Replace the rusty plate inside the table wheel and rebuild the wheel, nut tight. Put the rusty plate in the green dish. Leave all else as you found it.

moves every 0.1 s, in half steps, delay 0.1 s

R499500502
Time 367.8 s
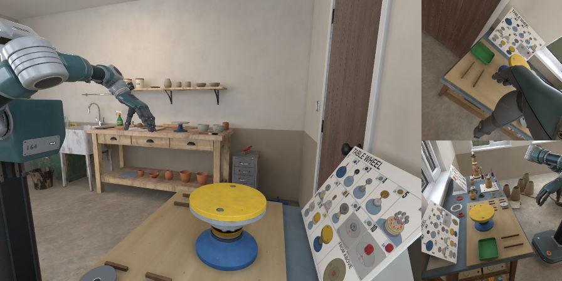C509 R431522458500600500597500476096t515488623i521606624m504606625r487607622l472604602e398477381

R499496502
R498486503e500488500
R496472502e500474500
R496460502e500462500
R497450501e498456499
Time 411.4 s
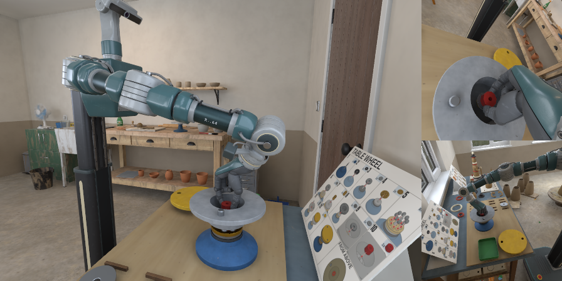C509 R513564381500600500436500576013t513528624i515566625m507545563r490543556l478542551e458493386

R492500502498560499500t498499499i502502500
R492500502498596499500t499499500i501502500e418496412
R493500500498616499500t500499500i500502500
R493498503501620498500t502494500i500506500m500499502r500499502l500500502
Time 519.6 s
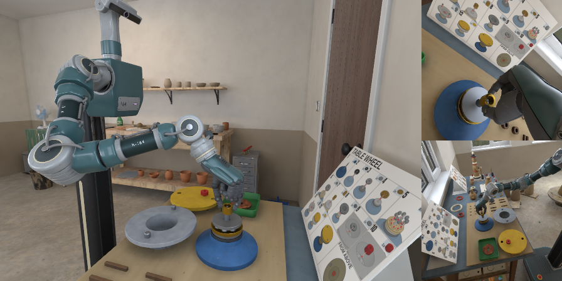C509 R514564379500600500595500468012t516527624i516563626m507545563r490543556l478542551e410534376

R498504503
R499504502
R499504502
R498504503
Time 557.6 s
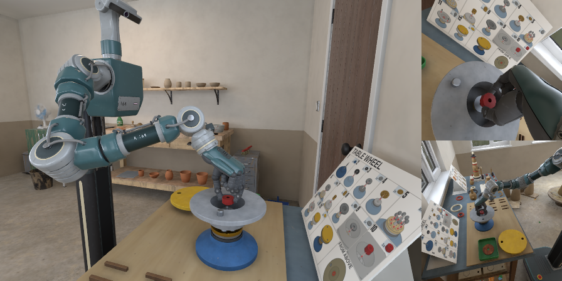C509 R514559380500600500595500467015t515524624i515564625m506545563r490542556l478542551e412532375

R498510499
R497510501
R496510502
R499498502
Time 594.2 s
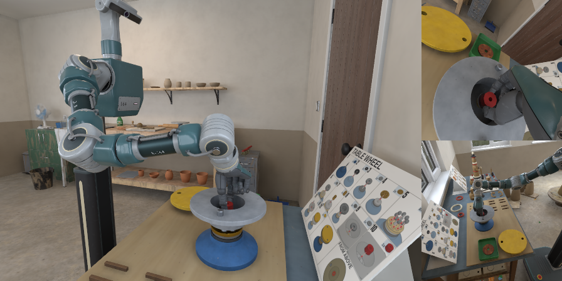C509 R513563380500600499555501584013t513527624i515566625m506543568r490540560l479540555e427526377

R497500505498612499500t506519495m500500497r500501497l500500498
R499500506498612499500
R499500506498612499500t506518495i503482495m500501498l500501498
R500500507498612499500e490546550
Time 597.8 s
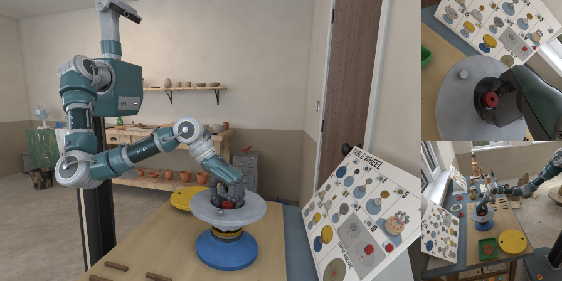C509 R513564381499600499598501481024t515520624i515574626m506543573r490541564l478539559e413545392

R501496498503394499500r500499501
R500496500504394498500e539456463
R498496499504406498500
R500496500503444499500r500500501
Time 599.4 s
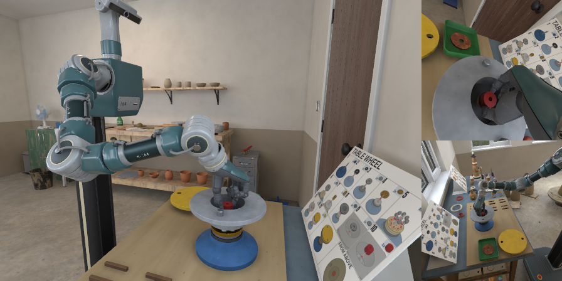C509 R513564380500600500583500556016t514525625i515568626m506543574r490540566l479539560e418534379

R498498503500570500500t506541481i507463481m500500497
R498498503498570499500t505540482i507464482m500500497r500500497l501501497
R500498504498570499500t505540481i507463481m500500497r500500497e487530532
R500498504498570499500m500500497l500500498
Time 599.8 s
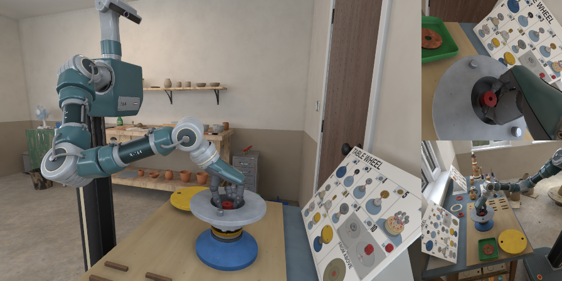C509 R513564380500600500599500512013t515527624i515566625m507543570r490540562l479540556e412539382

R501496503500570500500t505539482i506464482m500500497r500500497l500500498
R501496503499570502500t506537483i505465483m500500497l500500498
R501498503499572502500t507536484i505466484m500500497r500501497l500501498
R501498503497572501500t507534486i505468486m500500497r500501497l500501498
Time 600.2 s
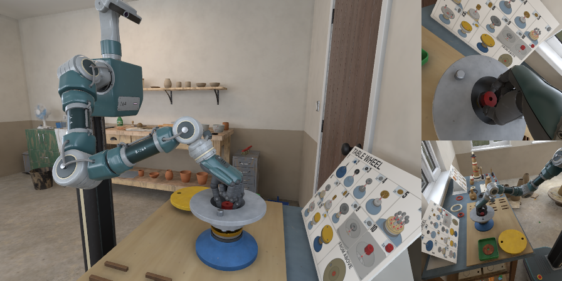C509 R513564380500600500593500464012t513527624i516566625m507543566r490540559l479540554e412544390

R500498504497570501500m500501498
R500498504497570501500t505532487i505470487m500501498r499501498l500501498
R500498504499570502500t505531488i505471488
R500498504499572502500i505472489m500501499r499501499
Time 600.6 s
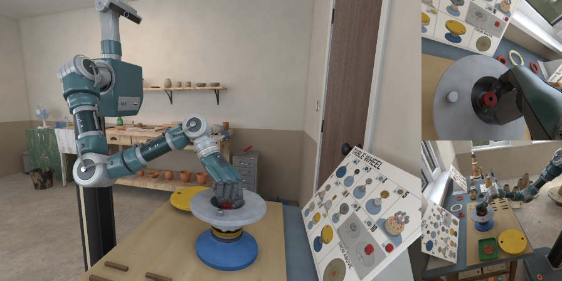C509 R513564380500600500565500424013t514527624i516566625m507544563r490542556l478541551e418548400

R501498506499570502500t507532487i503470487r500502499e551488527
R502498504497570501500t509535485i502466484e552482518
R499498502499570502500i505467485r500501500
R496498502500572500500t510534487i506469487
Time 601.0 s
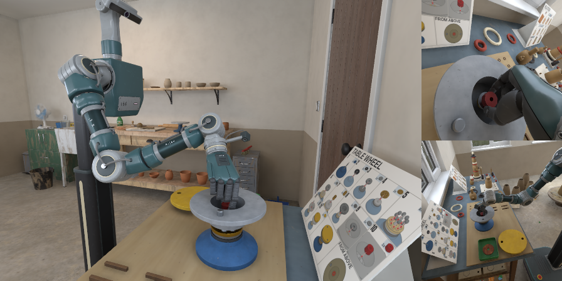C509 R513564380500600500522499402013t511527624i515566625m507545563r490543555l478542551e428547407

R498498503500572500500t511533487
R498498503500482500500
Rt514533487
hold
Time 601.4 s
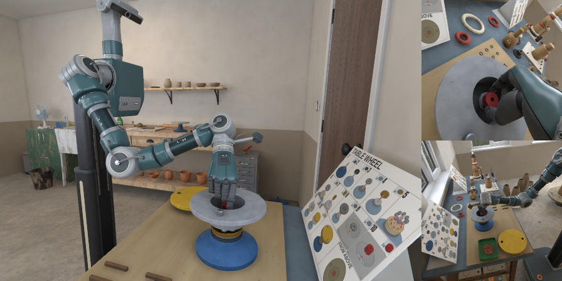C509 R513564380500600500507500400014t512527624i515566625m507545563r490543556l478542551e435545412

hold
hold
R501498503500506500500t508538483i507465484
R501498503500512500500t510550471i510455472
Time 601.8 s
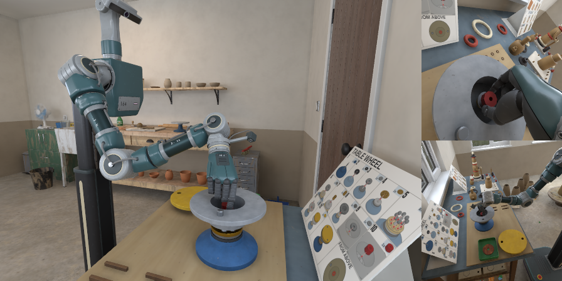C509 R513564380500600500511500401014t515527624i515566625m507545563r490543556l478542551e431546411

R501498503500514500500t511551470i511453471
R499498502498514499500t512552469i512451469
R499498502498516499500
R500498500500516500500
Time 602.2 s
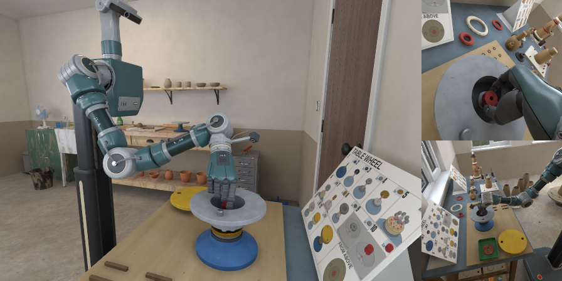C509 R513564380501600500502500400012t512530623i515568625m507545563r490543556l478542551e433546412

R498498499499516502500
R498496499500514500500t515548470i512448467e513490498
R498496499500512500500
R499498502500498500500
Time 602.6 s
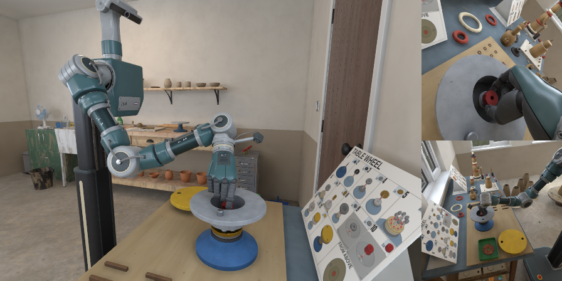C509 R513565381501600500492500400012t510531623i515569625m507545563r490543556l478542551e436544413

hold
R497498501
hold
Rt517547471i512447469
Rt512534485i506462484
Rt503509498i501490498
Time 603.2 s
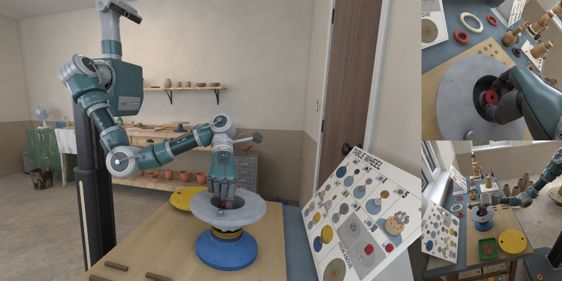C509 R513565381500600500495500400011t511531623i515570624m507545563r490543556l478542551e435544413

R498496499t499500500i500501500
Rt500500499i500503500
R498498503t501500499i500503500
Rt501500499i500503500
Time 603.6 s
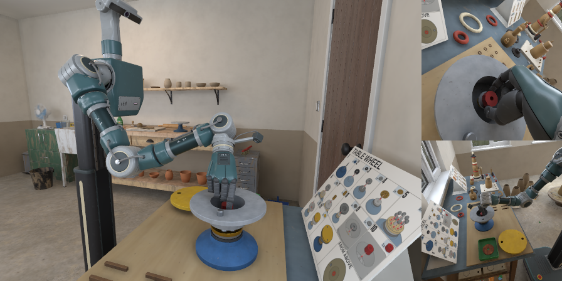C509 R513564380500600500494500400016t509527623i516571625m507545563r490543556l478542551e435544413

Rt502495500i499505500m500499503r500499502l500499501
Rt504491501m500499507r500496504l501498505
Rt505492501m500498507r500499505l500499504
Rt503496501i500500501m500499507r500499503l501498504
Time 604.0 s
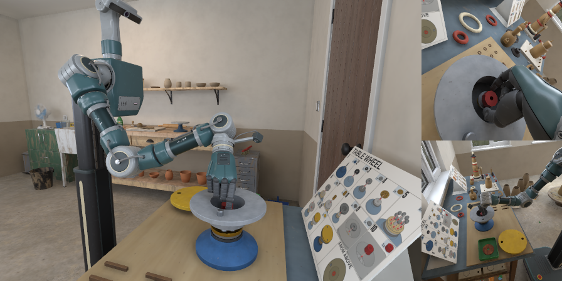C509 R513564380500600500494500400024t512521624i515576625m507544567r490541559l478540553e435544413

R499496502t501500501i500498501m500500505r500500502l500499504
R499492502t501501500i500497500r500500502l501499504
R499484502r500500502l500501503
R498464503i500499500r500500502l501500502
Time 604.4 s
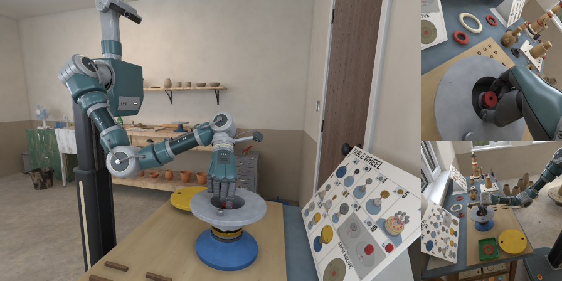C509 R513564380500600500494500400024t515520624i515574625m507543573r490541562l479539558e436544413

R498448503m500500501r500500502l500500501
R498440503r500500502
R499450502r500500502
R499470502
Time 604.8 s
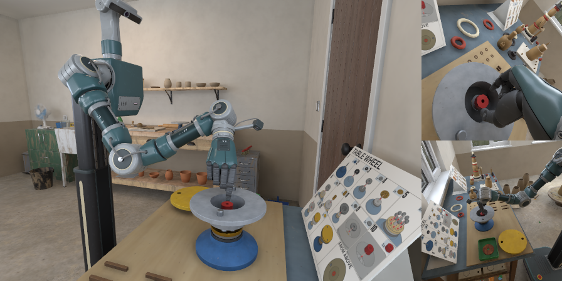C509 R513554381501600500494500400024t515520624i515574625m507543574r490541565l478539560e438542412

hold
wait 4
R501498503
R502498501
hold
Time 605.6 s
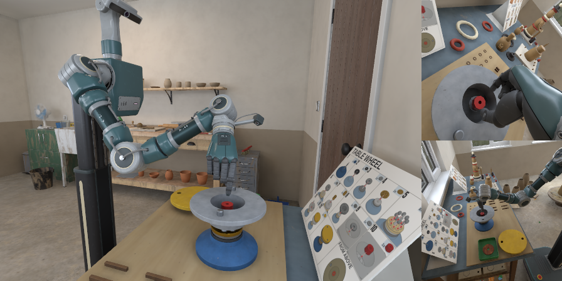C509 R513552381500600500494500400024t515520624i515574625m507543574r490541566l478539560e440541411

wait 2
Ri500501500
Rt500490502i500512500m499501507r500499503
Rt500471500i501531495m498517529r499503521l501497507
Rt500455490i505546486m497554540r497531545l498512535
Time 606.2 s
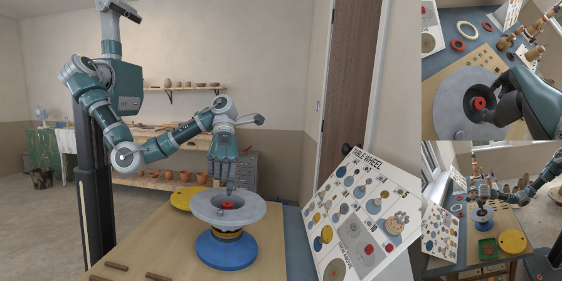C509 R514551380500600500494500400027t515518625i515577626m506543576r490540566l478539560e440541411

Rt499456482i506541483m498577527r496573541l494550544
Rt498471483i505526486m499570504r497579519l490581520
Rt500487490r500560494l491573490
Rl497538481
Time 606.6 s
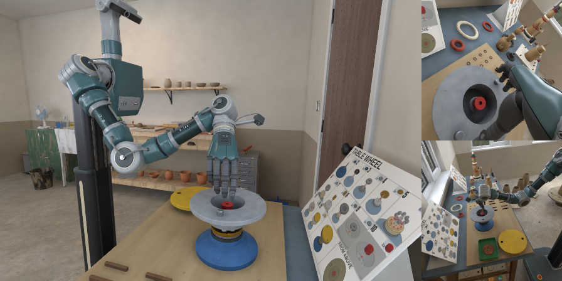C509 R514551380500600500494500400096t514470612i520626610m503616614r486603616l472584606e440541411

Rt501498497r501511494l500512489
Rt501502504i502492508r500493508l500493508
Rt501514512i501493507r499484510l500492509
Rt500519514i501482510r499478510l498485512
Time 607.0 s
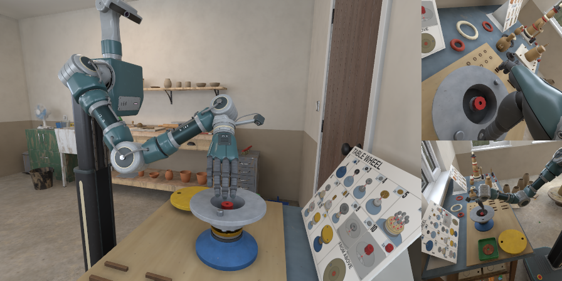C509 R514551380500600500494500400096t515465608i522628609m503630608r487628607l469621588e440541411

Ri501478509r498477507l496481512
Ri503485508r496477505l494480511
Ri503477505r498477502l496479508
Ri502477503r500477500l500479506
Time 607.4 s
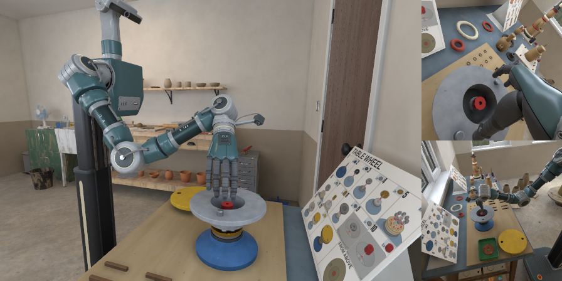C509 R514551380500600500494500400096t515483621i524606621m503630608r484599619l465599605e440541411

Ri500477502r502478498l504480503
Ri498477498r503479496l506481501
Ri498478497r503480494l508482499
Ri497478495r503481492l508482497
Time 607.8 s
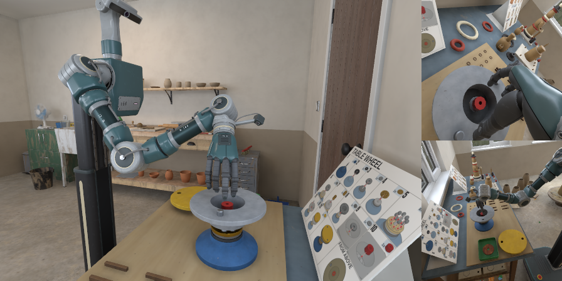C509 R514551380500600500494500400096t515484622i525578624m503630608r485570618l467573610e440541411

Ri497480492r502482490l507483495
Ri497481491r502484489l506483493
Ri498482489r502485487l506484492
R492498516500490500500i498483487r502487486l506485490
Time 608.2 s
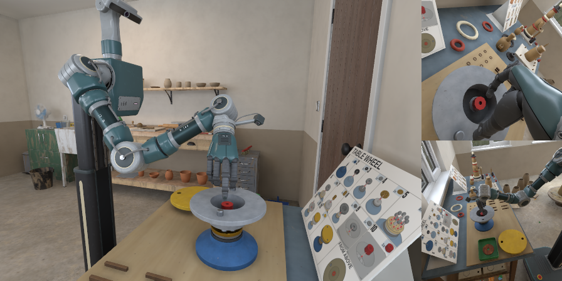C509 R514551380500600500494500400091t515484622i521550616m503630608r489547606l476550605e440541411

R484498537502478501500i498486487r502488485l506486489e481520512
R473496566502462501500i499491489r502490485l505488488e467530519
R467496588503450502500i499495491r501492484l504492489e457534523
R462494599505442503500i500498493r500495486l503496492
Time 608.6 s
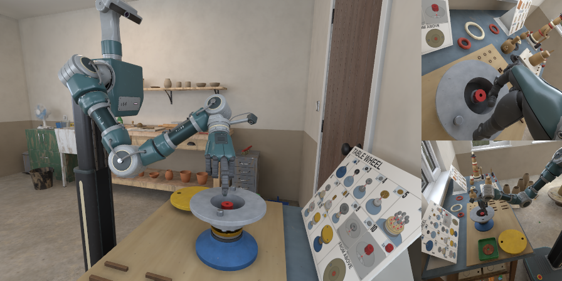C509 R511551387500600501508501400082t515484622i519531600m503630608r491531588l481532592e436544413

R461496601505440503500i500499493r500498489l503499493
R460496602506438501500i500500494r500501491l502500494
R460498602508438503500i500500494r500502493l502500494
R460502602507440504500i500501494r499503494l502501494
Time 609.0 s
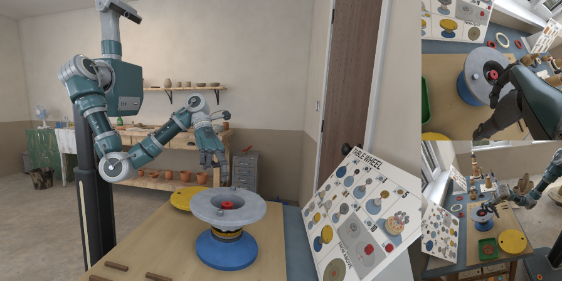C509 R503551407498600503548504412081t515484622i519529591m503630608r492527573l483527581e426551417

R461512601505442503500i500501494r499503494l502501494
R462528599503446502500i500501494r499504494l502501494e454516498
R464542593503450502500i500501494r499504495l501501494e455508467
R466560585503458502500i500502494r499504495l501502494e453506462
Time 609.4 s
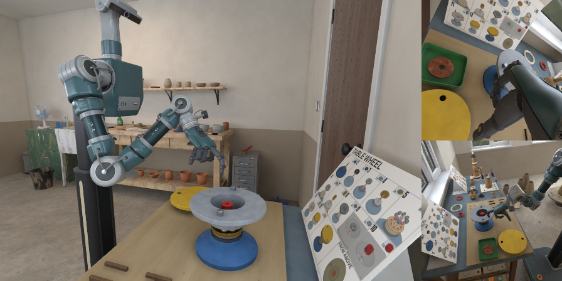C509 R496553427494600504579507439082t515484622i519530583m503630608r491531565l482527573e417555418

R470572575503464502500i501502494r499505496l501502495e447508479
R473578570503470499500i501503495r500504497l501502495e444512499
R473576566503472499500i501503495l500502495e447510502
R478566555502478501500i500503495l500503495e460508501
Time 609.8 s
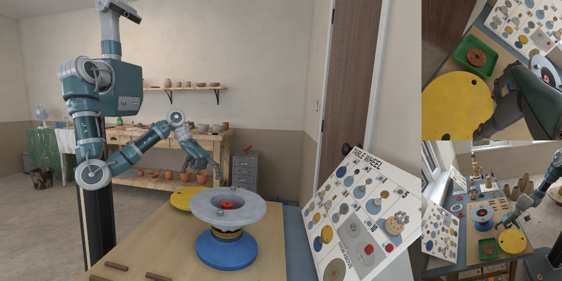C509 R490567443492600503592509463083t515484622i520533575m503630608r490537559l482529567e407556414

R485550540500484500500i500503495l500503495
R491530523500490500500i500503495l500503495
Ri501504496l500503496
Ri501504496l499503496
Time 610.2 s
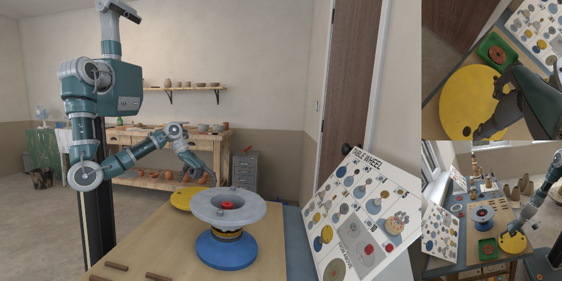C509 R486577451491600502596509475085t515484622i520537568m503630608r491538559l481533560e401557414

Ri501504497l499504496
Ri500502498
R499504502
R500518500500502500500
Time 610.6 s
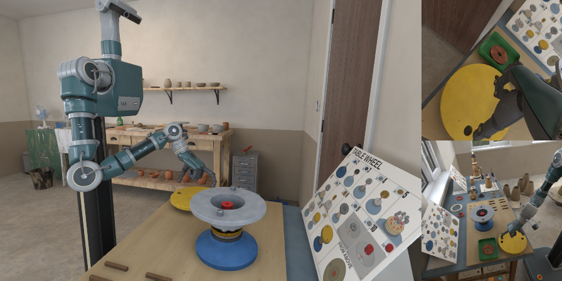C509 R486578451491600503596509475087t515484622i521542564m503630608r491538559l479537555e401557414

R501534498502504501500
R501544498502504501500
R500546500502504501500
R500538500
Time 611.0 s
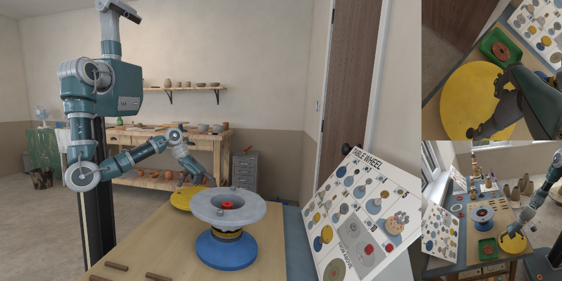C509 R486583450491599504596510473087t515484622i521542564m503630608r491538559l479537555e399558414

R499526502
R499520502
R499516502
R499508502
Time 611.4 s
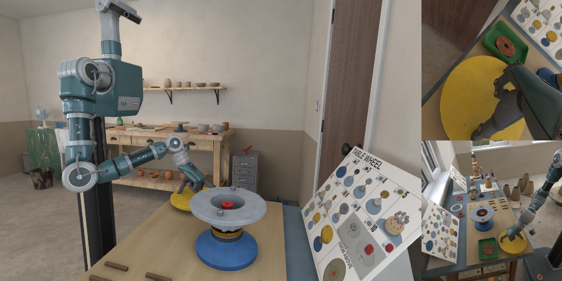C509 R487590450490599504596510472087t515484621i521542564m503630608r491538559l479537555e397558415

hold
Rt501503501
Rt501504501
Rt501509503
Rt498523504
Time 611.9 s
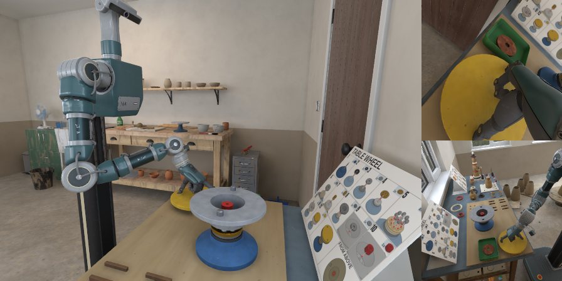C509 R487591450490599504596510472088t516483621i521542564m503630608r491538559l479537555e396558415

Rt494530504
Rt492532502
Rt493532500
Rt495532499
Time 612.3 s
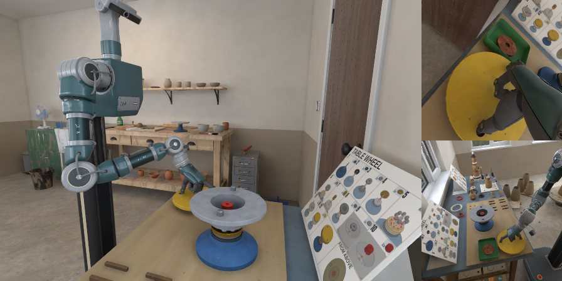C509 R486591450490599504595511472077t512497624i521542564m503637605r491538559l479537555e397558415

Rt500531498m501491505
Rt505530498
Rt510529498
hold
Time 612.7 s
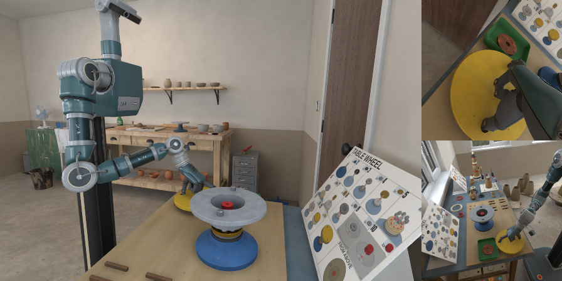C509 R486591450489599504595512472073t509505624i521542564m503643601r491538559l479537555e397558415

hold
hold
R500490504
R500478504
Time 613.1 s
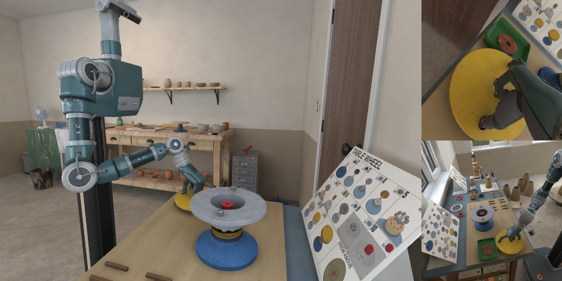C509 R486591450489599504595512473071t515507625i521542564m504644600r491538559l479537555e397558415

R501468503
R499464502
R499472502
hold
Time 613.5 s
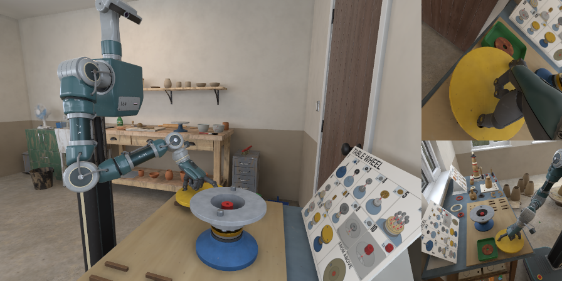C509 R487586450490599504595511472070t518509625i521542564m503645599r491538559l479537555e398558415

hold
hold
R500480500497494501500
R502460497496486502500
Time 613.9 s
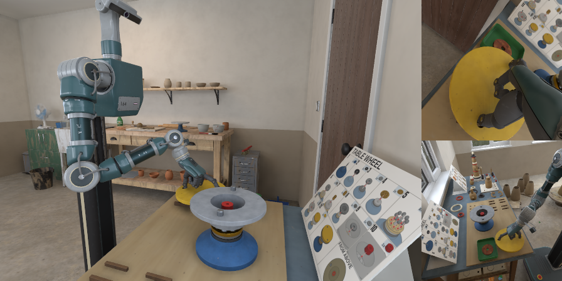C509 R487584450490599504596511472070t518509625i521542564m503645599r491538559l479537555e398558415

R504436493496478502500e535488470
R504424490498472503500
R504416490497468505500
R504414490495468504500
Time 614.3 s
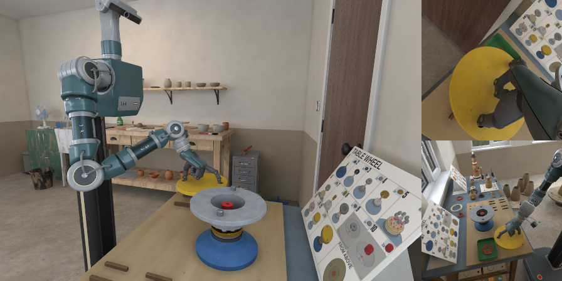C509 R487574449488599501598512485070t518509625i521542564m503645599r491538559l479537555e405556410

R504414490495468504500
R504418486495468504500
R506430478497466505500
R510442469498466503500
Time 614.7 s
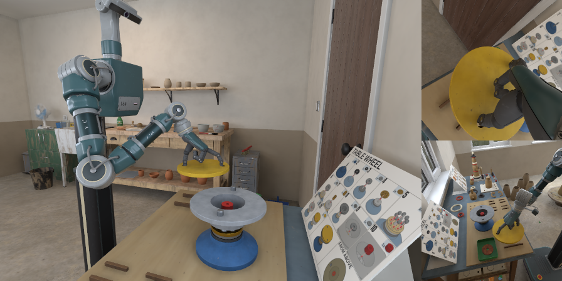C509 R488557446485599494599515508070t518509625i521542564m503645599r491538559l479537555e416551405

R515458457499466502500
R515472448499466502500
R517486438500466500500
R522496431500464500500
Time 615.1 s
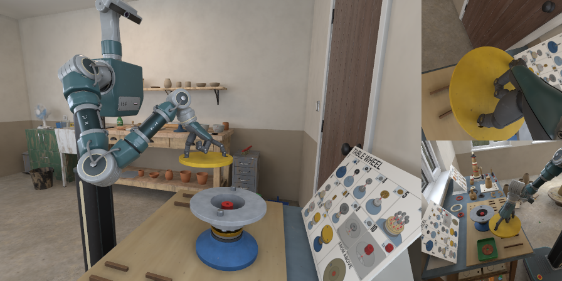C509 R491548437485598489593518531070t518509625i521542564m503645599r491538559l479537555e421545398

R522502427500464500500
R522504427501464498500
R522504427501466498500
R522504427501466498500
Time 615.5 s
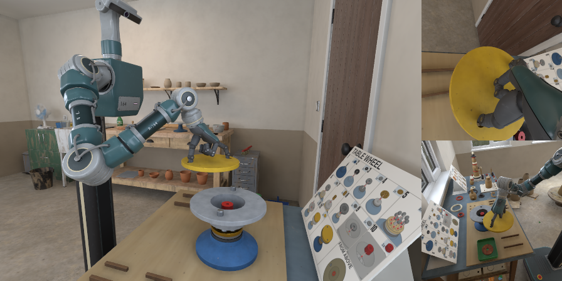C509 R495548422488598486582518554070t518509625i521542564m503645598r491538559l479537555e419540387

R523502425501464498500
R521502424501464498500
R520502426498464499500
R522502427498464499500
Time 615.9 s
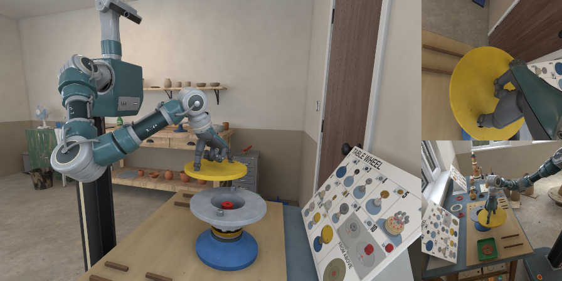C509 R500549406492598484567517573070t518509625i521542564m503645598r491538559l479537555e419534380

R522502427500464500500
R522502427501464498500
R520502426501464498500
R520502426498464499500
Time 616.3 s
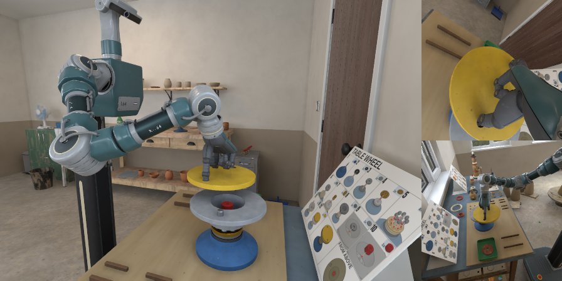C509 R505550391496598483546517587070t518509625i521542564m503645598r491538559l479537555e423527376

R520504430498466499500
R516508440500470500500
R511518460500480500500
R504526482498488499500
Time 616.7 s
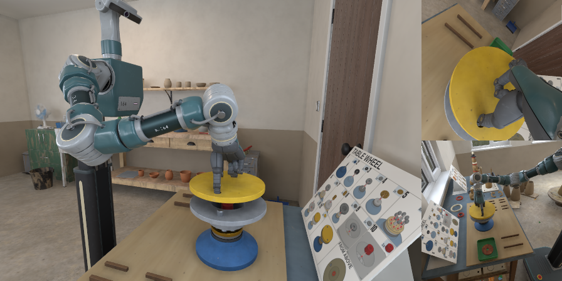C509 R510552376501598482525517595070t518509625i521542564m503645598r491538559l479537555e430520374

R499520497
hold
R498498503
hold
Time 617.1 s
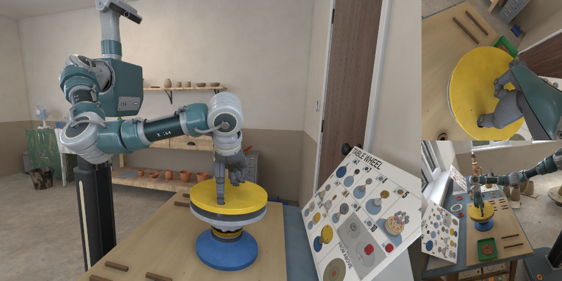C509 R510556373502598482520518596070t518509625i521542564m503645598r491538559l479537555e431520374

hold
R500498504502500501500
R498504503
R498508503
